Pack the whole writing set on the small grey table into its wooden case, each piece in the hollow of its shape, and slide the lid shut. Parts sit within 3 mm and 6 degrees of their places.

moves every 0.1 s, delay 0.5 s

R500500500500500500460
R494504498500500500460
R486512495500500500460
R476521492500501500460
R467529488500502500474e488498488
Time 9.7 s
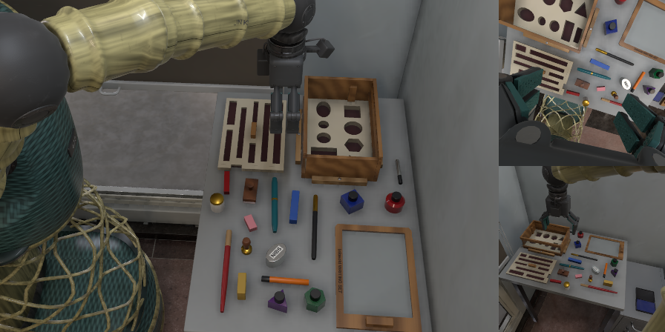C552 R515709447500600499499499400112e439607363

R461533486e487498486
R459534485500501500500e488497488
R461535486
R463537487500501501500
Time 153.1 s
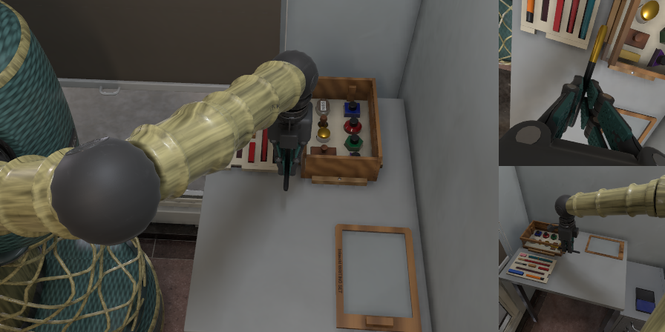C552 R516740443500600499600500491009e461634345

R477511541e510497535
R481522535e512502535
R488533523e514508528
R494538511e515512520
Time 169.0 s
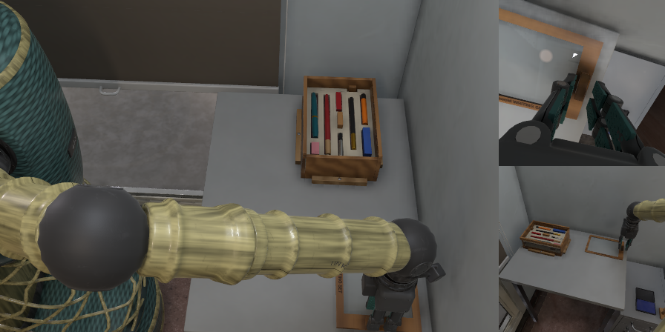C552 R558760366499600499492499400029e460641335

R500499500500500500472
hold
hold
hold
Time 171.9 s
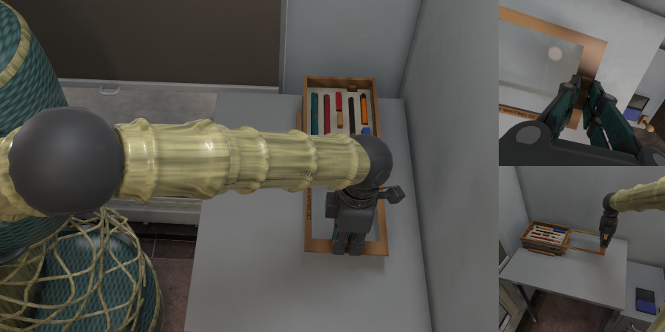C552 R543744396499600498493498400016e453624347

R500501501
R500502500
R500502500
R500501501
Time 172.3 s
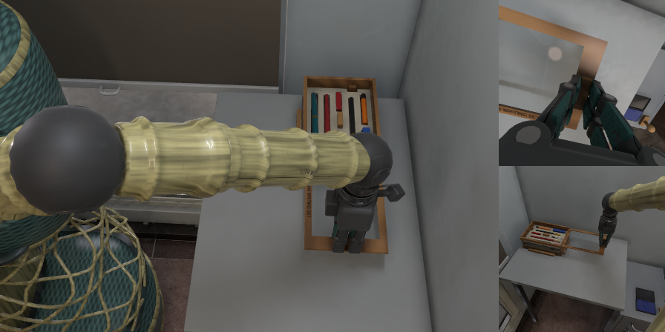C552 R543744397499600498493498400016e453624348

R500500503
R500499505
R500499507
R500498506
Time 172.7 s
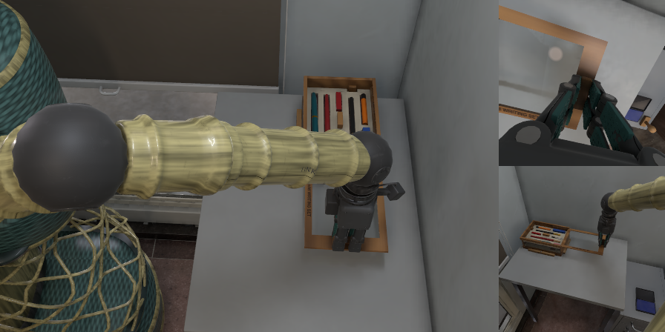C552 R543745398499600498493498400016e454624349

hold
R500499500500500500500
R500500500
hold
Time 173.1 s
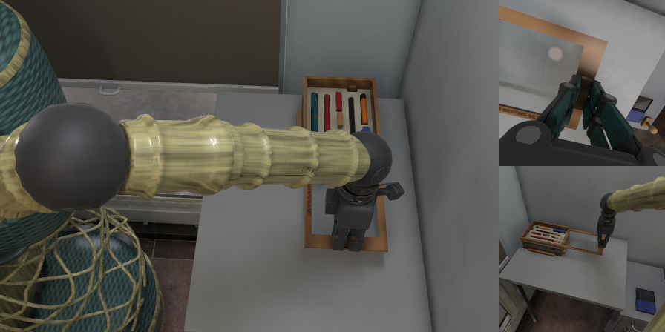C552 R544745399499600498493498400016e454624349

R500500506
R501500515
R502500524e508502512
R503501530501500500500
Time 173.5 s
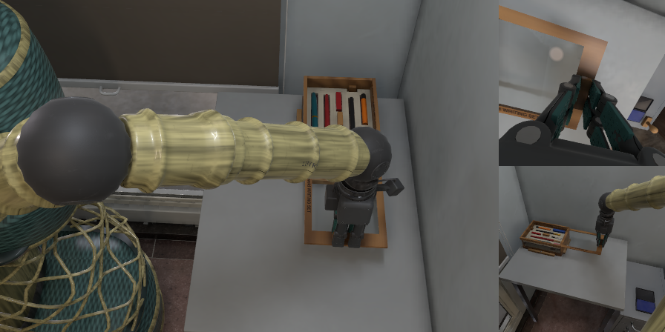C552 R544745400499600498493498400016e454624351

R503501533
R503500534
R503499534
R503499534501500500500e510501519
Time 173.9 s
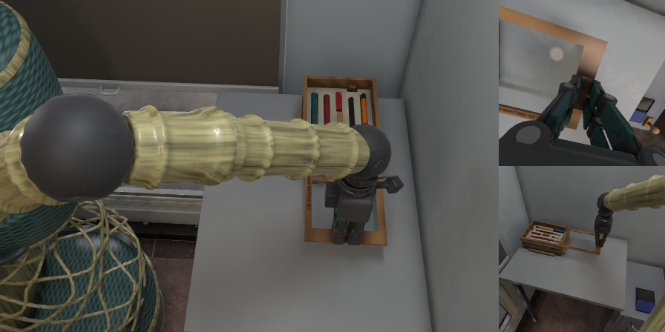C552 R544745404499600498493498400016e456624354

R503500533e510502518
R503500533e510502520
R503499534e509502521
R503499534e509502522
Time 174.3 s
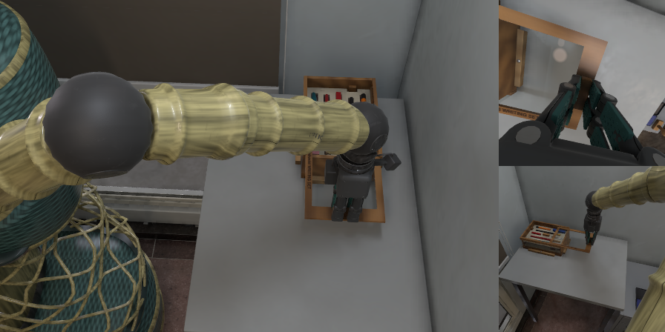C552 R545746417499600498493498400016e460624361

R503500533e509503522
R503500532e508503522
R503499528e507503518
R502499521e505503513
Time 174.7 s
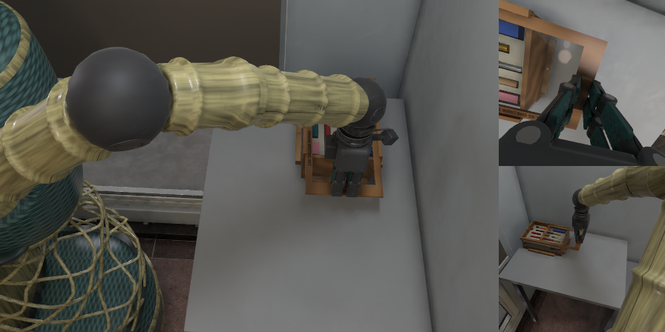C552 R546746433499600499493499400016e465624374

R501499514e503502508
R500500510
R501499507
hold
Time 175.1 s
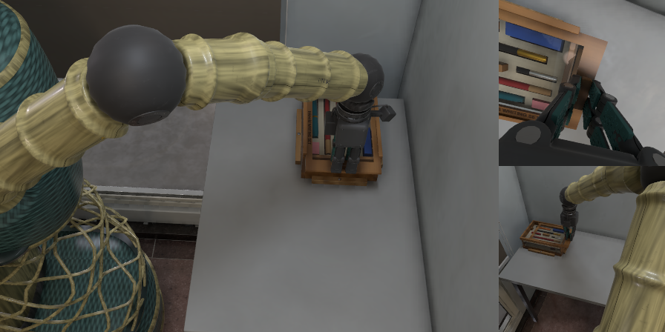C552 R547746448499600499493499400016e468625384

R500500501
hold
hold
R500500500500500500512
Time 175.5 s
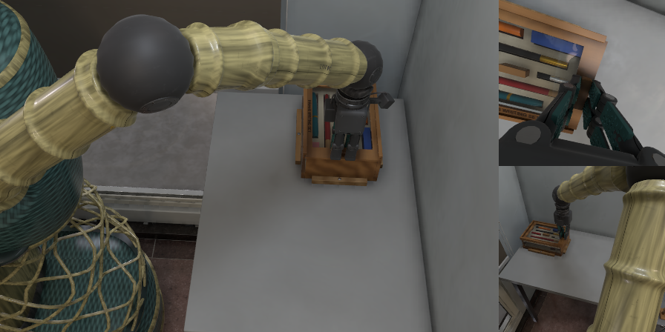C552 R547746454499600499493499400016e469626387

hold
hold
hold
R500495500
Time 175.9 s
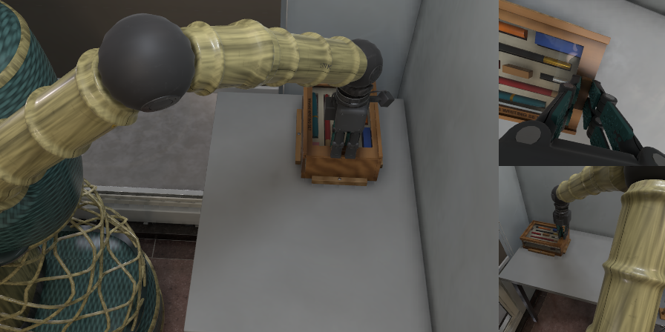C552 R547746454499600499493499400016e469626387

R500488500
R499478500500500500540
R498469500500500500540
R492462498500500500536e484485492
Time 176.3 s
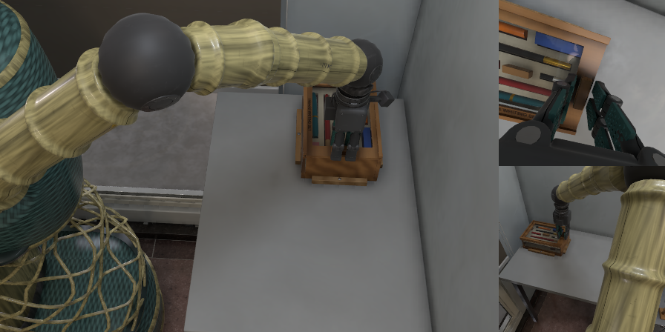C552 R547746454499600499494499400028e469626387

R484459495e478481487
R476460492e473478485
R471463491e470478484
R474469492e473482486
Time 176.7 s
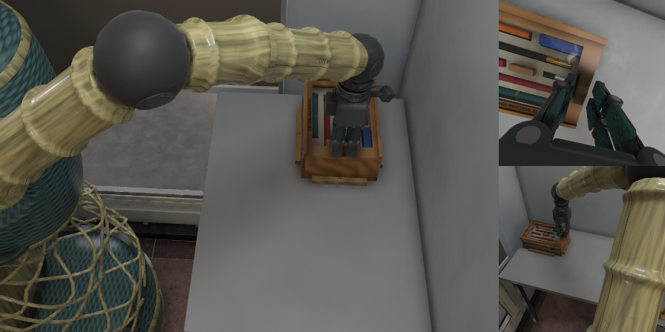C552 R547741454499600499494499400034e467624386

R480478493e480488490
R488488496e489493493
R496495499
hold
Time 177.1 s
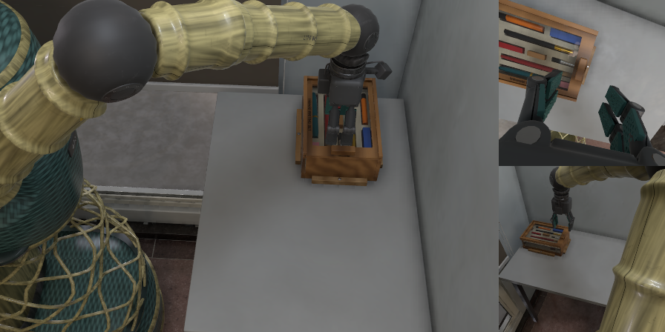C552 R539722451500600499494499400070e454613379

hold
hold
hold
hold
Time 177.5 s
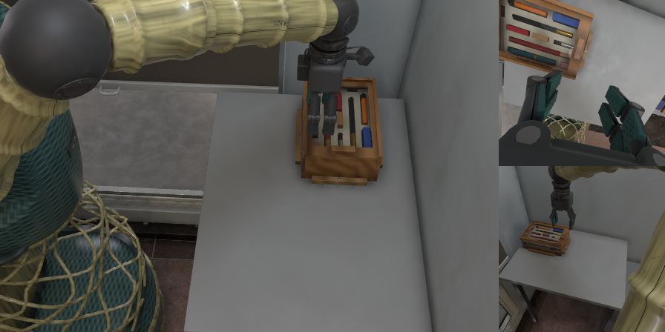C552 R532713449500600499493499400070e448609376

hold
hold
hold
hold
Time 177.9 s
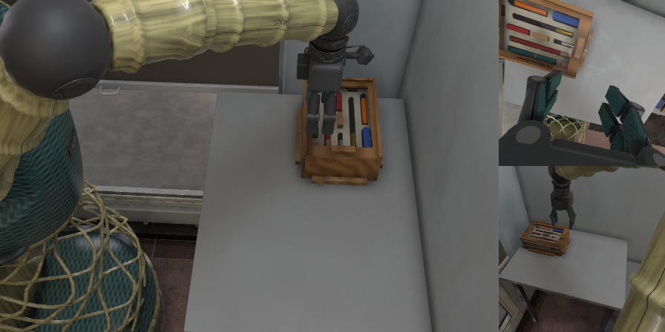C552 R532713449499600499493499400070e448609376

hold
hold
hold
hold
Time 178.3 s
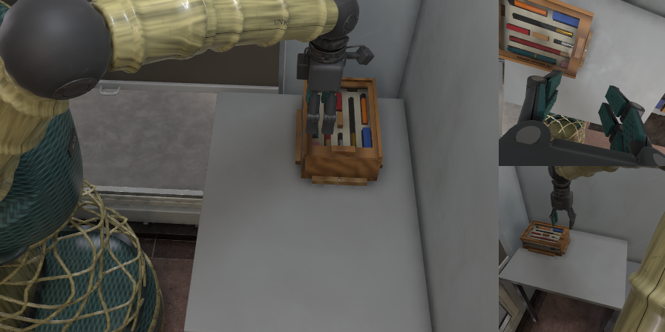C552 R532713449499600499493499400070e448609376

hold
hold
hold
hold
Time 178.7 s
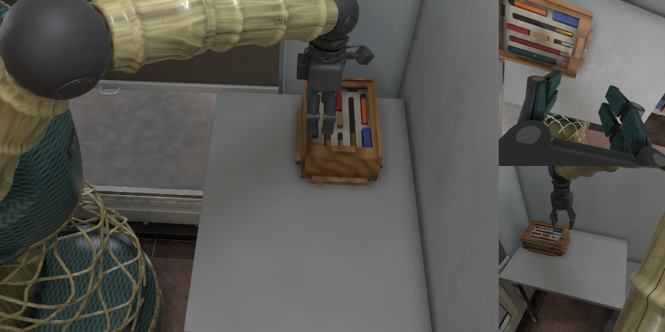C552 R532713449499600499493499400070e448609376

done
